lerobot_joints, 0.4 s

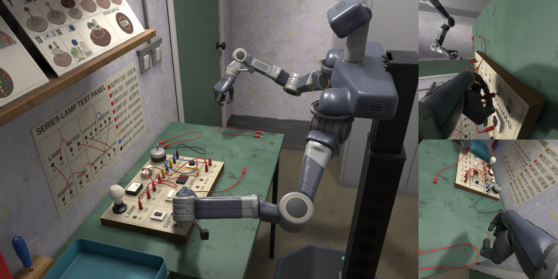R joints 48 69 -52 74 83 -91 -43, 554 -261 161, 0 0 -100, 51 86 -1, 10, tips 18 29 107, 18 65 108, 6 44 75, -10 40 67, -22 39 60. L joints 71 64 -73 59 115 -82 -145, 539 385 59, 68 -22 -69, 31 95 0, 1, tips 18 -35 106, 19 -57 108, 7 -45 62, -10 -43 56, -22 -42 51. Torso joints 574. Base. Camera 106 1241 874, 29 -82 -50, -95 -31 -5
{"right_j1.pos": 48.4, "right_j2.pos": 68.8, "right_j3.pos": -52.2, "right_j4.pos": 74.0, "right_j5.pos": 82.7, "right_j6.pos": -90.8, "right_j7.pos": -43.1, "right_grip.pos": 11, "right_thumb_x.pos": 17.7, "right_thumb_y.pos": 29.3, "right_thumb_z.pos": 106.7, "right_index_x.pos": 17.5, "right_index_y.pos": 65.0, "right_index_z.pos": 107.7, "right_middle_x.pos": 6.2, "right_middle_y.pos": 44.0, "right_middle_z.pos": 74.7, "right_ring_x.pos": -9.8, "right_ring_y.pos": 40.3, "right_ring_z.pos": 66.6, "right_little_x.pos": -21.5, "right_little_y.pos": 39.2, "right_little_z.pos": 59.5, "left_j1.pos": 71.1, "left_j2.pos": 63.8, "left_j3.pos": -73.2, "left_j4.pos": 58.5, "left_j5.pos": 115.2, "left_j6.pos": -82.1, "left_j7.pos": -145.3, "left_grip.pos": 1, "left_thumb_x.pos": 17.9, "left_thumb_y.pos": -34.9, "left_thumb_z.pos": 106.0, "left_index_x.pos": 19.4, "left_index_y.pos": -56.8, "left_index_z.pos": 107.5, "left_middle_x.pos": 6.5, "left_middle_y.pos": -44.7, "left_middle_z.pos": 62.4, "left_ring_x.pos": -10.2, "left_ring_y.pos": -43.4, "left_ring_z.pos": 55.5, "left_little_x.pos": -22.0, "left_little_y.pos": -41.6, "left_little_z.pos": 50.7, "t1.pos": 574.1, "forward.pos": 0.0, "left.pos": 0.0, "turn_left.pos": 0.0}

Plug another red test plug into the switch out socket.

{"right_j1.pos": 48.3, "right_j2.pos": 68.8, "right_j3.pos": -52.2, "right_j4.pos": 73.9, "right_j5.pos": 82.7, "right_j6.pos": -90.8, "right_j7.pos": -43.1, "right_grip.pos": 11, "right_thumb_x.pos": 17.5, "right_thumb_y.pos": 28.9, "right_thumb_z.pos": 106.9, "right_index_x.pos": 17.5, "right_index_y.pos": 64.9, "right_index_z.pos": 107.6, "right_middle_x.pos": 6.1, "right_middle_y.pos": 43.8, "right_middle_z.pos": 75.1, "right_ring_x.pos": -9.9, "right_ring_y.pos": 40.3, "right_ring_z.pos": 66.4, "right_little_x.pos": -21.3, "right_little_y.pos": 39.2, "right_little_z.pos": 59.6, "left_j1.pos": 71.0, "left_j2.pos": 63.6, "left_j3.pos": -73.2, "left_j4.pos": 58.3, "left_j5.pos": 115.1, "left_j6.pos": -82.1, "left_j7.pos": -145.6, "left_grip.pos": 0, "left_thumb_x.pos": 19.7, "left_thumb_y.pos": -51.0, "left_thumb_z.pos": 97.0, "left_index_x.pos": 22.2, "left_index_y.pos": -41.9, "left_index_z.pos": 98.7, "left_middle_x.pos": 6.5, "left_middle_y.pos": -44.7, "left_middle_z.pos": 63.4, "left_ring_x.pos": -10.2, "left_ring_y.pos": -42.4, "left_ring_z.pos": 56.5, "left_little_x.pos": -21.2, "left_little_y.pos": -40.8, "left_little_z.pos": 51.4, "t1.pos": 574.0, "forward.pos": 0.0, "left.pos": 0.2, "turn_left.pos": 0.0}
